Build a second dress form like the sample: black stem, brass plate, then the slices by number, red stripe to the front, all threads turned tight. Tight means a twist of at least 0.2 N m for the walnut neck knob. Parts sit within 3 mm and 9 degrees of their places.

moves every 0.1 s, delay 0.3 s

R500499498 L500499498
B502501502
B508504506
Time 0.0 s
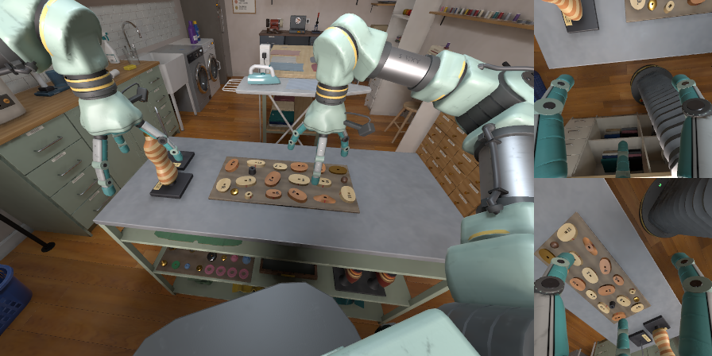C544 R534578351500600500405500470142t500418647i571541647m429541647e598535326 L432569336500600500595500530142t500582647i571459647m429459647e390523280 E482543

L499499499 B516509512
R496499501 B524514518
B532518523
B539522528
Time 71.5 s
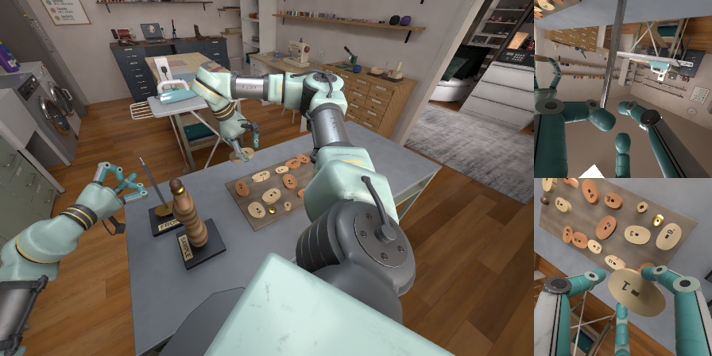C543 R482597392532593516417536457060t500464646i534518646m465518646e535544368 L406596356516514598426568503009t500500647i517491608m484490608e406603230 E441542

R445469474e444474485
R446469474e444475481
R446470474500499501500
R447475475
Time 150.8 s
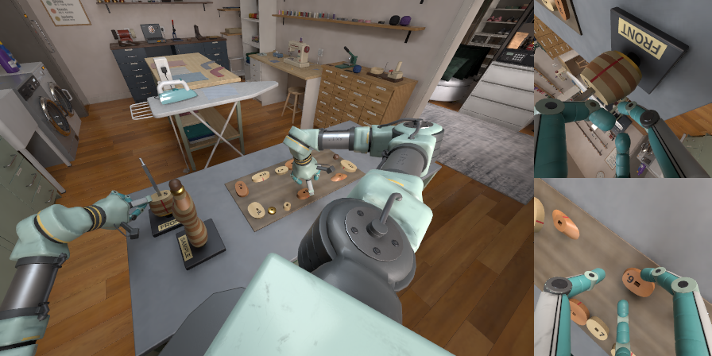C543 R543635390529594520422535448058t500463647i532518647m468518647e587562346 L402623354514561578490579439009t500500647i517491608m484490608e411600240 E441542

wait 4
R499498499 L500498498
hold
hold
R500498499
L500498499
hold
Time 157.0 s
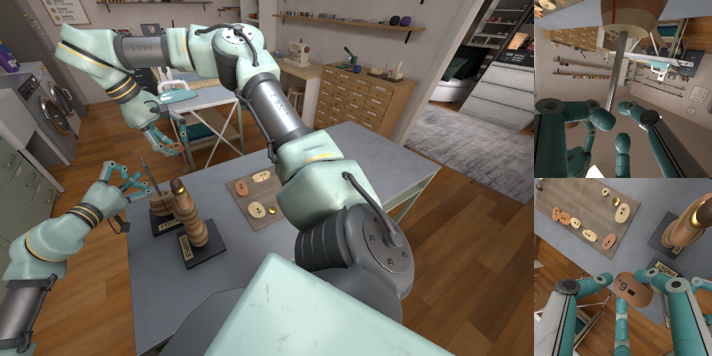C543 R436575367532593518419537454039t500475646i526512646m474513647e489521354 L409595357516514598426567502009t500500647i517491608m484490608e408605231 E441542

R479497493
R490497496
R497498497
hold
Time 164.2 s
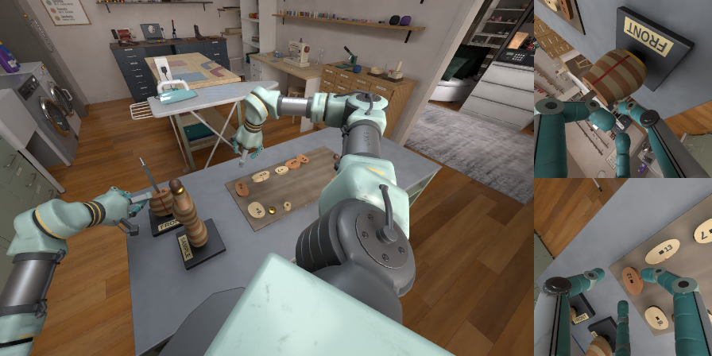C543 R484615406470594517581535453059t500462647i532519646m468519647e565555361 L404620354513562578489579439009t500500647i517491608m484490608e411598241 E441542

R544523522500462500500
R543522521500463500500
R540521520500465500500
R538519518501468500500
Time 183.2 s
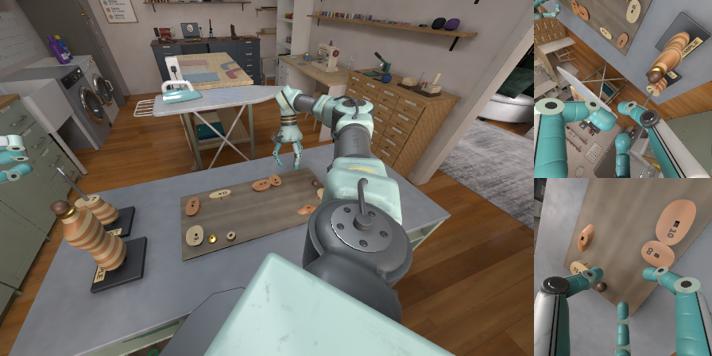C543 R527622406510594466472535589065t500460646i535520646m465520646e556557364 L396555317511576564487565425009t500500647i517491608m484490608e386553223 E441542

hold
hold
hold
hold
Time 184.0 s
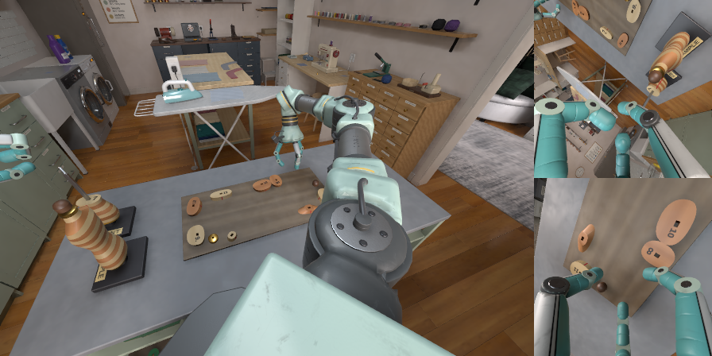C543 R528622406510594466472535589065t500460646i535520646m465520646e556557364 L397554318511576564487565425009t500500647i517491608m484490608e387552224 E441542

R498528498
R498527499
R498521499
R500511499
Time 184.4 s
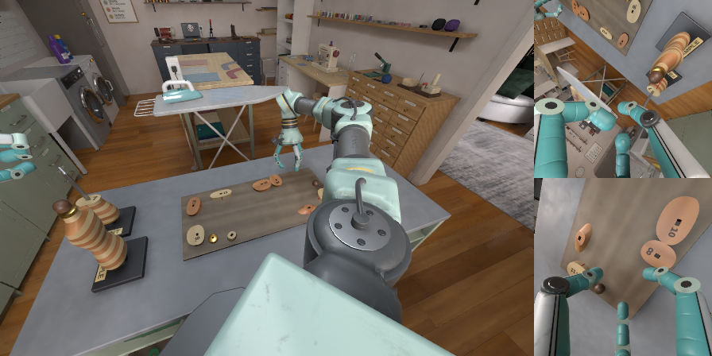C543 R527626406510594466472535589065t500460646i535520646m465520646e555558365 L397554318510576564487565425009t500500647i517491608m484490608e387552224 E441542

R501504498500500500500
R500499498
R500498498
hold
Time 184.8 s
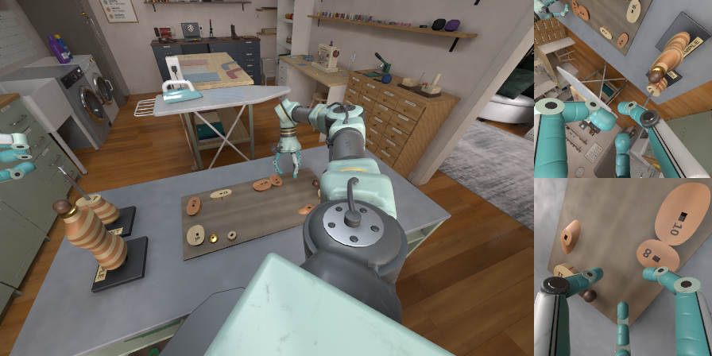C543 R527635406510593466472536589065t500460646i535520646m465520646e553561365 L397554318511576564487565425009t500500647i517491608m484490608e387552224 E441542

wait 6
R500497498
hold
hold
hold
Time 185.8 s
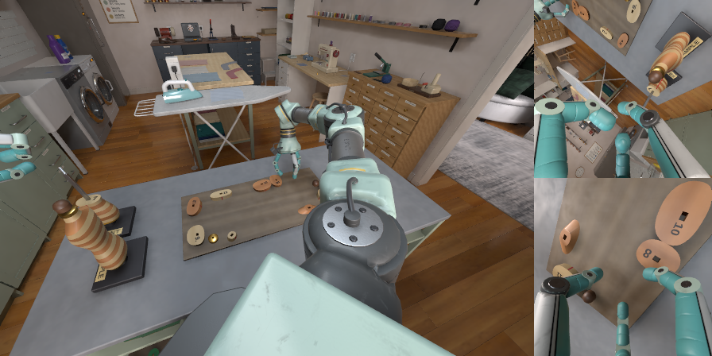C543 R527635406510593466472536589065t500460646i535520646m465520646e553561365 L397554318511576564487565425009t500500647i517491608m484490608e387552224 E441542

R496498499i500499500
R491498500t500504499i495497499m505497499
R481498503500499500500t500500501i500499500m500500501
R473499504t500503500i496498500m504498500
R467499505500498499500t500499501i502501501m499501501
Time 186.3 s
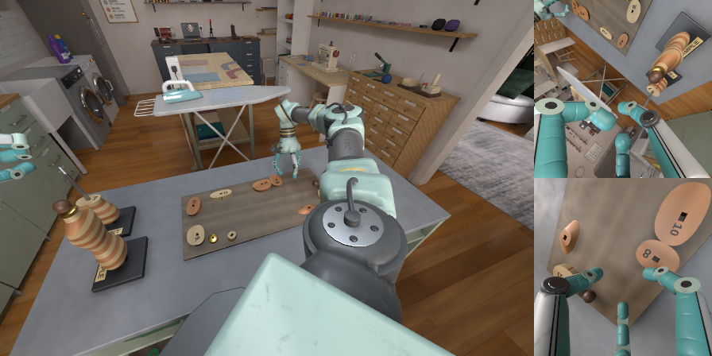C543 R526634407510593466472536589064t500460646i535520646m465520646e552561365 L397554318510576564487565425009t500500647i517491608m484490608e387552224 E441542

R467499505
R474498504t500499500
R483498502
R492498500
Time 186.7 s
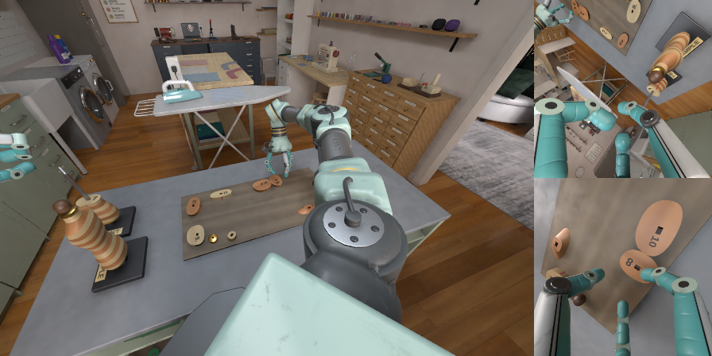C543 R517635409511593466471536588060t500462647i533519646m467519647e544562367 L397554318510576564487565425009t500500647i517491608m484490608e387552224 E441542

hold
hold
hold
hold
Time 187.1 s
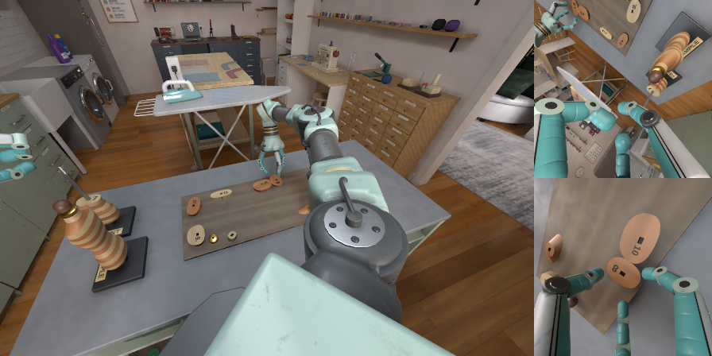C543 R511634410512593466471536588062t500461647i534520647m466520647e536563368 L398554318510576564487565425009t500500647i517491608m484490608e387552224 E441542

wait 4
R501502498501499500500
R501507497
R501515497
R501519497500500501500
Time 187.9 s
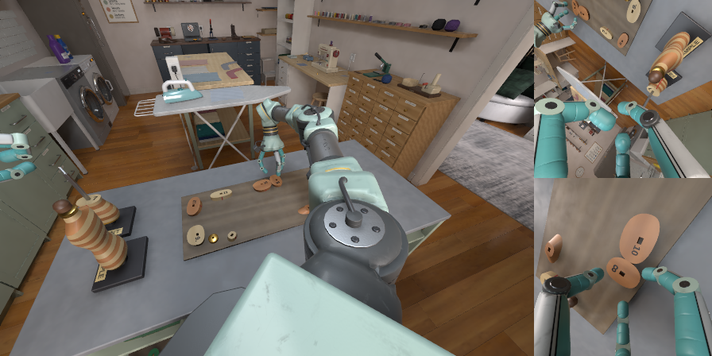C543 R511635410512593466470536588062t500461647i534520647m466520647e536563368 L397554318511576564487565425009t500500647i517491608m484490608e387552224 E441542

R501517496
R501512494
R503505491
R504501488
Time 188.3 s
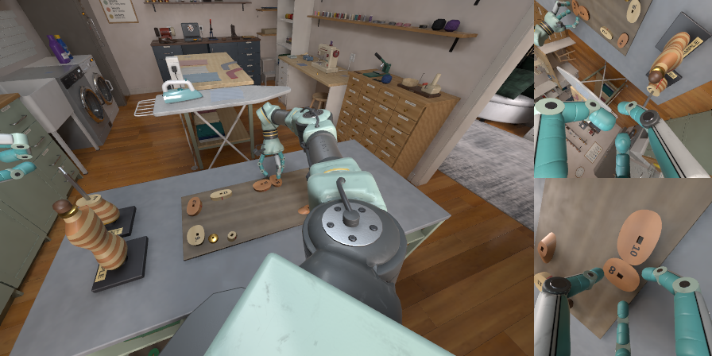C543 R511639410512593466470536588062t500461647i534520647m466520647e535566368 L397554318510576564487565425009t500500647i517491608m484490608e387552224 E441542

R505499486
R505498485
R505498486
R504498486
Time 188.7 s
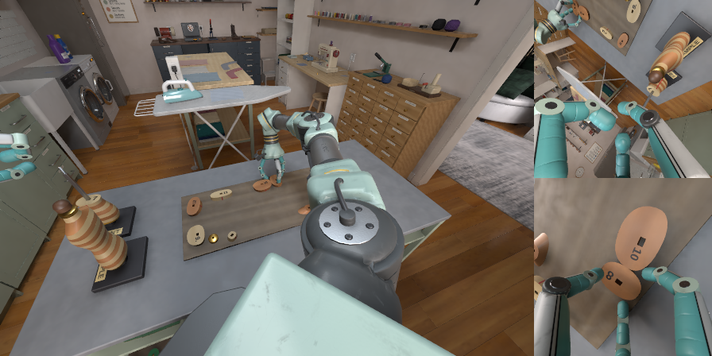C543 R512643407512593466469536588062t500461647i534520647m466520647e540567368 L397554318511576564487565425009t500500647i517491608m484490608e387552224 E441542

R503498488
R503498491t500504500i496498500m504497500
R502499495t500505500i495497500m505497500
Rt500505500
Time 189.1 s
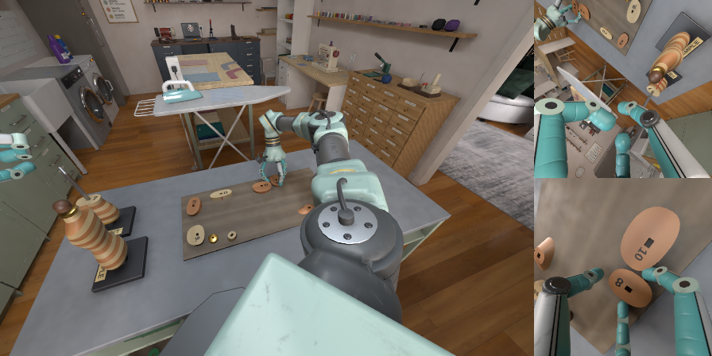C543 R513643403512593466469536588062t500461647i534520647m466520647e545565367 L397554318511576564487565425009t500500647i517491608m484490608e387552224 E441542

Rt500505500i499500500m501500500
Rt500501499i498499499m503499499
Rt500504499i493497498m507496498
Rt500503499i492496498m508496498
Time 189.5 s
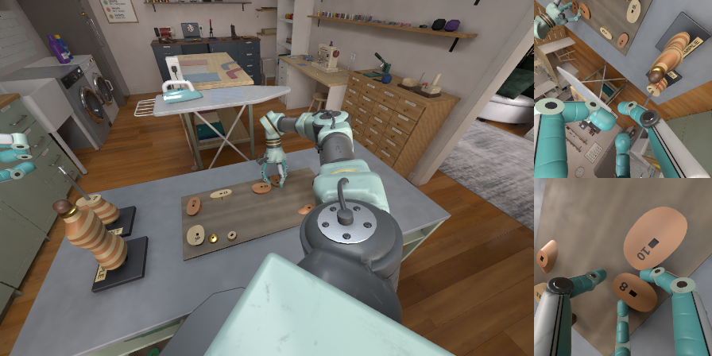C543 R514643402512593466469536588055t500465647i531518647m469517647e546565367 L397554318511576564487565425009t500500647i517491608m484490608e387552224 E441542

hold
hold
hold
hold
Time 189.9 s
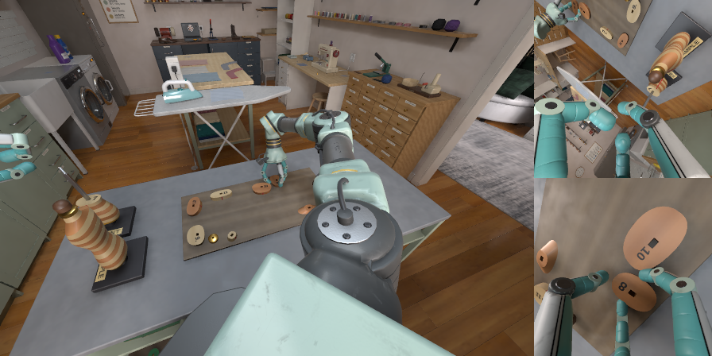C543 R514643402511593466469536588049t500470646i530516646m470515646e546565367 L397554318511576564487565425009t500500647i517491608m484490608e387552224 E441542

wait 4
R500497498
R500494498
R500488497501499500500
R498481497501498500500
R493474494500495500500
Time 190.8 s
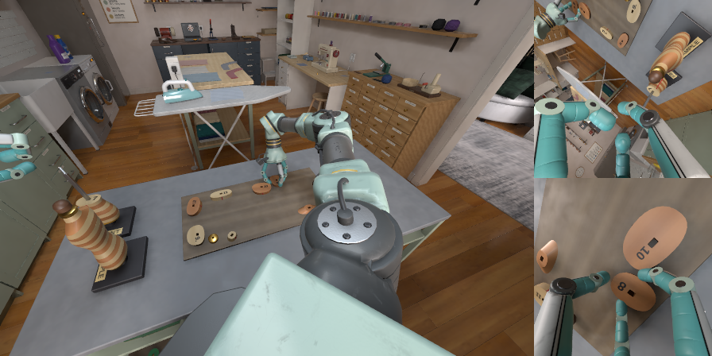C543 R514643402511593466469536588048t500470646i530515646m470515646e546565367 L397554318511576564487565425009t500500647i517491608m484490608e387552224 E441542

R486468492500490500500
R478464488500484500500
R471463485500479499500
R466462482500476499500
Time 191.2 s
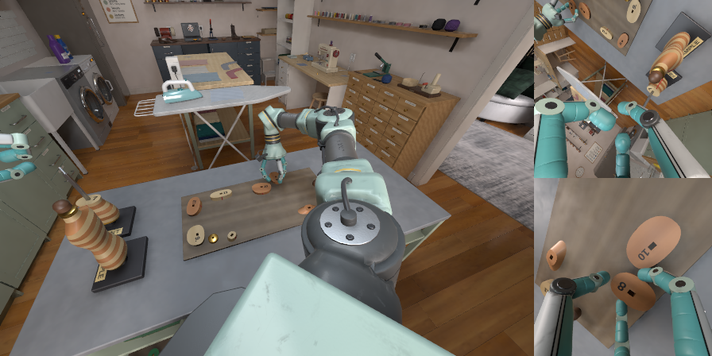C543 R512637401513594467466535587048t500470646i530515646m470515646e548563366 L397554318510576564487565425009t500500647i517491608m484490608e387552224 E441542

R463463481500474499500
R463463481500473500500
R462463482499473500500
R463463482499473500500
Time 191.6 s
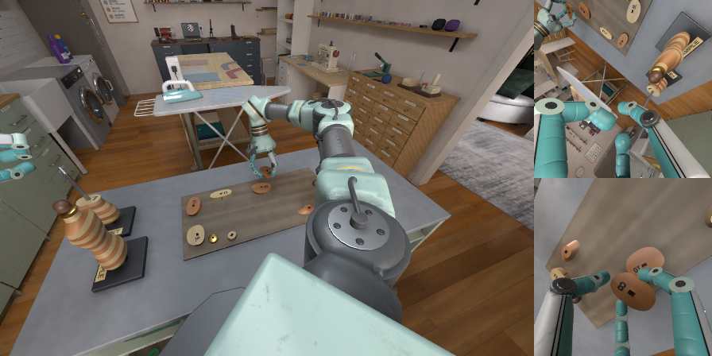C543 R501623396522594473443535574048t500470646i530515646m470515646e543558368 L397554318511576564487565425009t500500647i517491608m484490608e387552224 E441542

R462462482500473500500
R462463482500473500500
R462463482500473499500
R462463482500473499500
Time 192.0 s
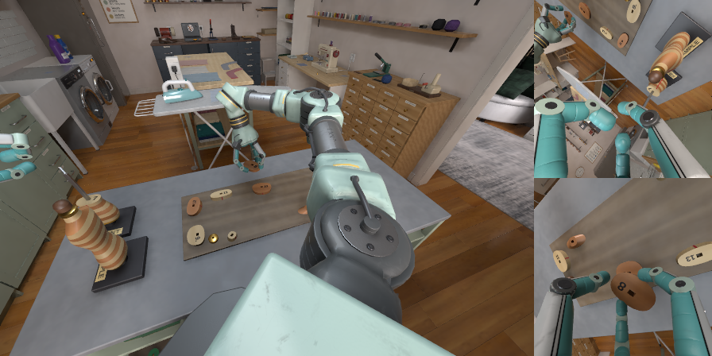C543 R489612391529594479424535554048t500470646i530515646m470515646e536553369 L397554318511576564487565425009t500500647i517491608m484490608e387552224 E441542

R461463482500473499500
R461462482500473500500
R461462482500473500500
R461462482500473500500
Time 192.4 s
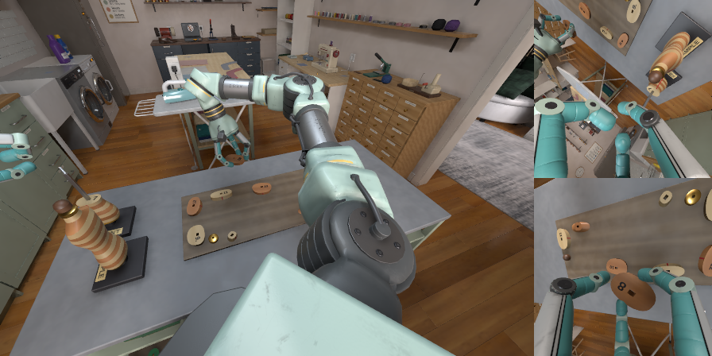C543 R476600386534593490411536527048t500470646i530515646m470515646e525545369 L398554318511576564487565425009t500500647i517491608m484490608e387552224 E441542

R461463482500473500500
R461463483500473500500
R461464483500473500500
R460465482500475500500
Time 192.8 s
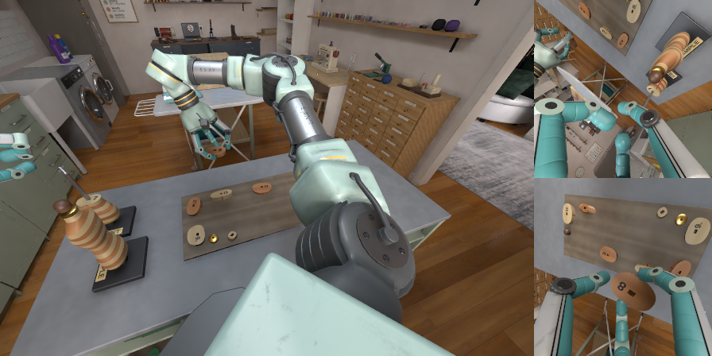C543 R462587381536593502407536496048t500470646i530515646m470515646e513535366 L398554318511576564487565425009t500500647i517491608m484490608e387552224 E441542

R459467481500477500500
R457473480500482500500
R456479479500486500500
R454487478500492500500
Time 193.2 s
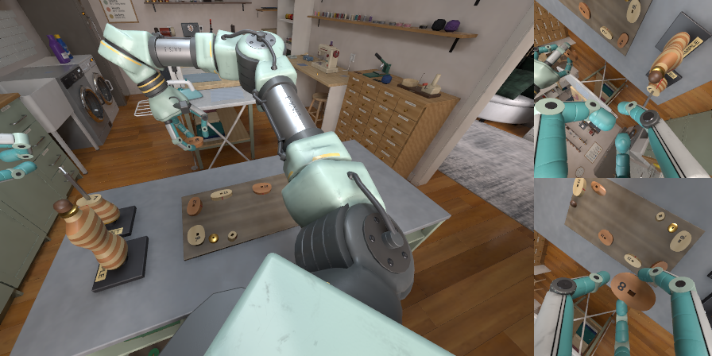C543 R448575376534593513413536467048t500470646i530515646m470515646e501524360 L398554318511576564487565425009t500500647i517491608m484490608e387552225 E441542

R454491477
R456494478
R462496480
R472497484501500501500
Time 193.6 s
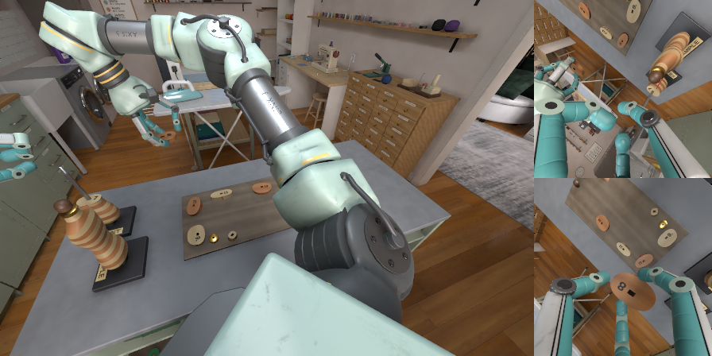C543 R430568369532593518419536454048t500470646i530515646m470515646e482518349 L398554318510576564487565425009t500500647i517491608m484490608e388552225 E441542

R482498489
R492497494
R498498497
hold
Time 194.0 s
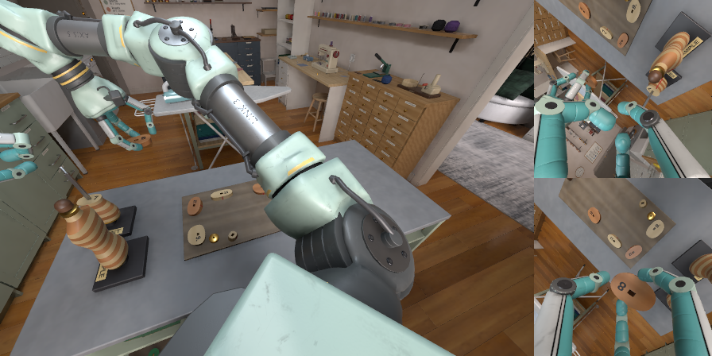C543 R419567363531593518419536454048t500470646i530515646m470515646e471519340 L398554318511576564487565425009t500500647i517491608m484490608e388552225 E441542

hold
hold
hold
hold
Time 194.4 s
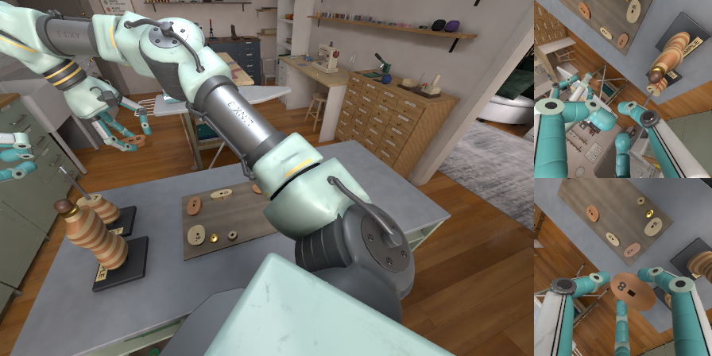C543 R418567363531593518419536454048t500470646i530515646m470515646e470519339 L398554318511576564487565425009t500500647i517491608m484490608e388552225 E441542

R502499498
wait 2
R502499499
B503505498
B509513494
R500499497 B517523489
B524532486
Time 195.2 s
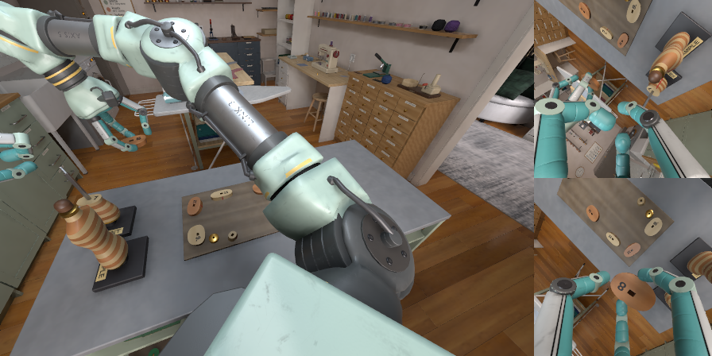C543 R418567363531593518419536454048t500470646i530515646m470515646e469519339 L398554318510576564487565425009t500500647i517491608m484490608e387552225 E441542

B529541483
B534547479
B539552476
B542556475
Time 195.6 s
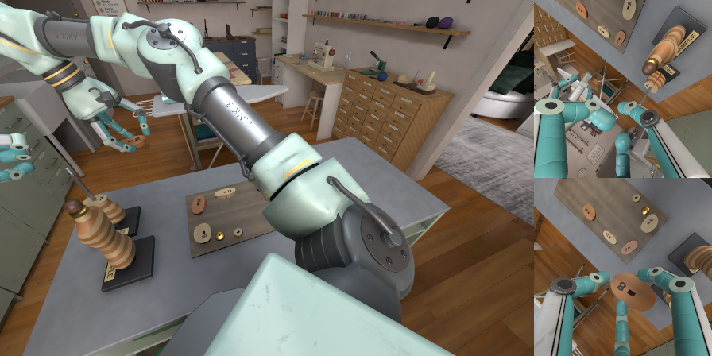C543 R417567362531593518419536454048t500470646i530515646m470515646e467520338 L397554318510576564487565425009t500500647i517491608m484490608e386552224 E441542

B542558474
B542558474
B542556475
B539553477
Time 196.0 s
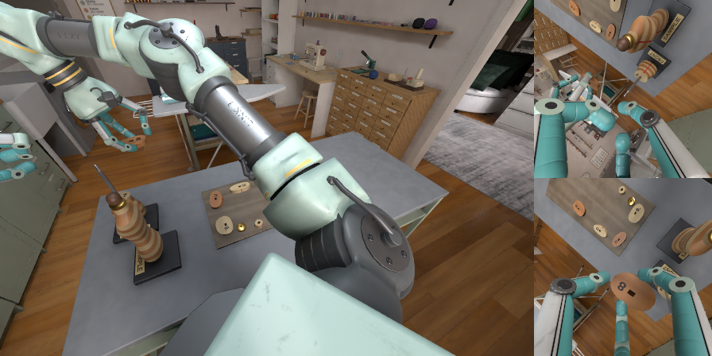C543 R418567363531593518419536454048t500470646i530515646m470515646e471519341 L398554318511576564487565425009t500500647i517491608m484490608e391552225 E441542

B535548479
B530541482
B524533485
B517524489
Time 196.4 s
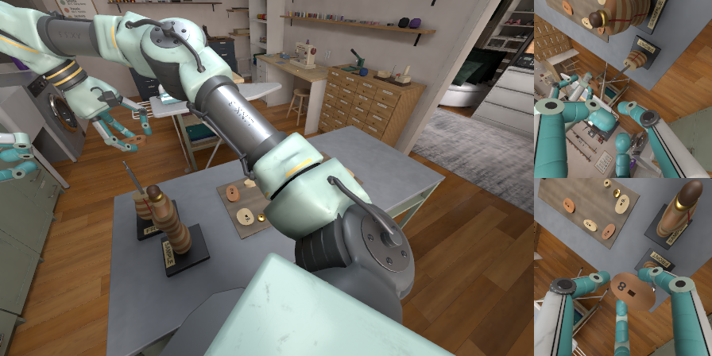C542 R418567363531593519419536454048t500470646i530515646m470515646e473519341 L398554318511576564487565425009t500500647i517491608m484490608e391552226 E441542

B510514493
hold
hold
hold
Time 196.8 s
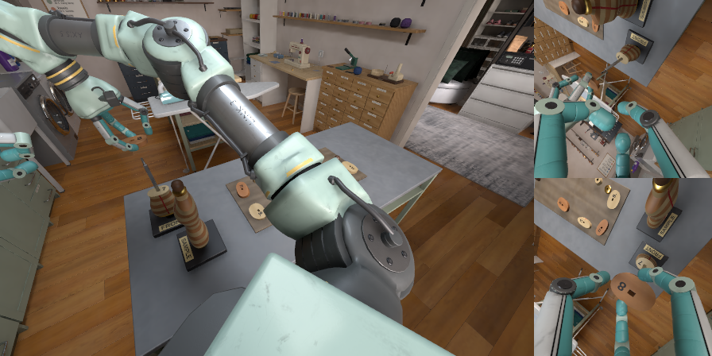C542 R419567363531593519419536454048t500470646i530515646m470515646e473519341 L399554318511576564487565425009t500500647i517491608m484490608e390552226 E441542

R502500499
hold
hold
hold
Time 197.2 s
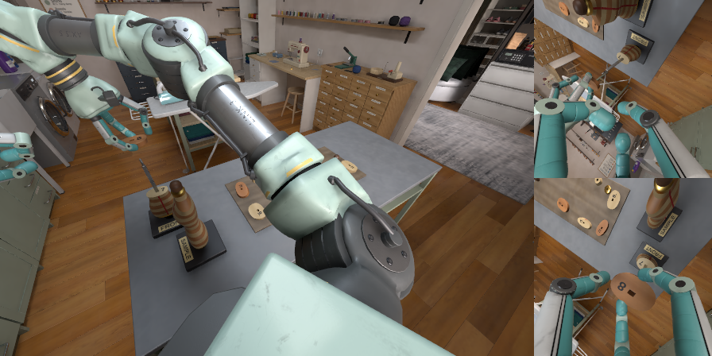C543 R418567363531593518419536454048t500470646i530515646m470515646e470519340 L398554318510576564487565425009t500500647i517491608m484490608e387552224 E441542

hold
hold
hold
hold
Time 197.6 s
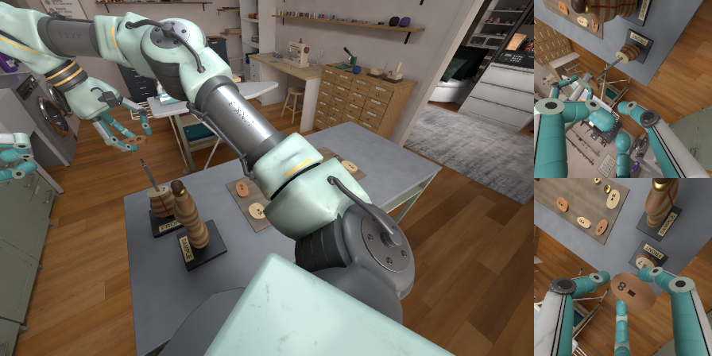C543 R418568363531593518419536454048t500470646i530515646m470515646e470519340 L398554318511576564487565425009t500500647i517491608m484490608e388552225 E441542

hold
hold
R501502497 L502504500503501503500
R502505497 L504511502507502506500
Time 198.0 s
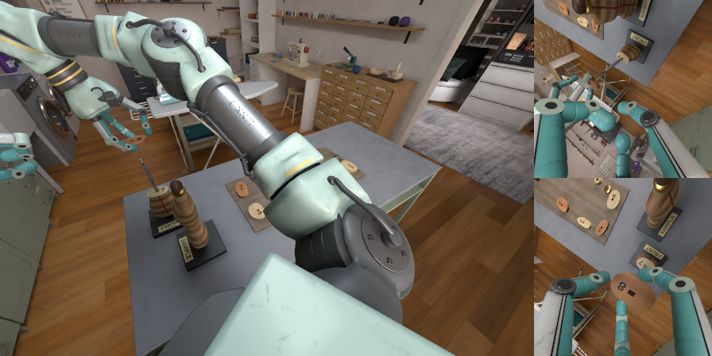C543 R418567363531593518419536454048t500470646i530515646m470515646e470519340 L398554318510576564487565425009t500500647i517491608m484490608e387552225 E441542

R503510496 L507524505514504512500
R503514496 L509534508520505516500
R502514496 L510542510524508520500
R501511497 L511545511526510521500
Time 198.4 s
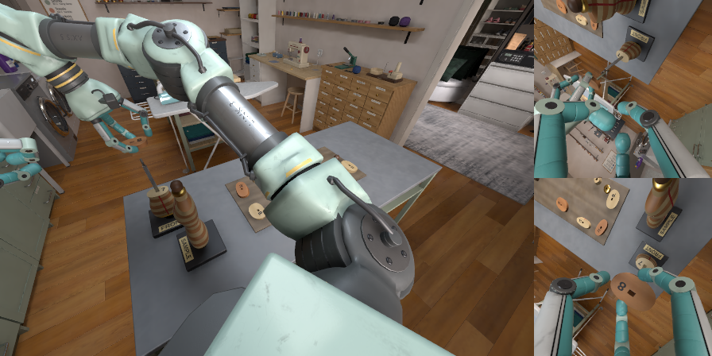C543 R418569363531593518419536454048t500470646i530515646m470515646e470520340 L398557319508574567483567428009t500500647i517491608m484490608e387555224 E441542

L511546511527512522500
R502501498 L511546512527514522500
R502499498 L510546512527516521500
L509546514525517521500
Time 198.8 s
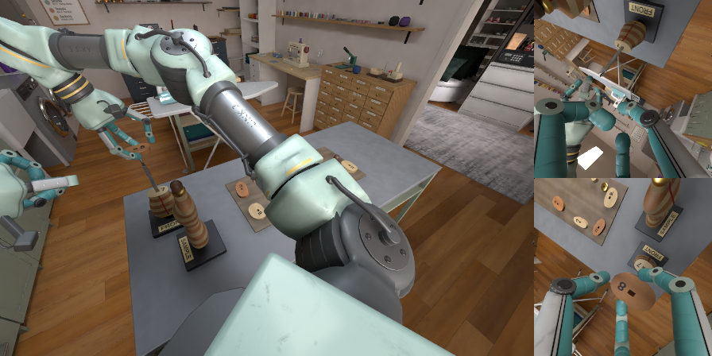C543 R418573362531593518419536454048t500470646i530515646m470515646e471522342 L401571323501553585460578452009t500500647i517491608m484490608e388577219 E441542

L508541519522515518500
L508533526517513514500
L508521536511508509500e512506521
L509512544506504505500e511495534
